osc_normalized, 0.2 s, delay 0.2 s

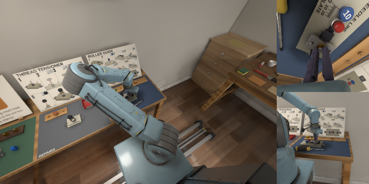R 492 -27 55, 4 -1 -100, 69 72 2, 9. Camera 7 149 712, 55 -30 -78, -48 -88 0

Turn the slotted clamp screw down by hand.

[0.001, 0.006, 0.000, -0.004, 0.004, 0.146, 1.00]
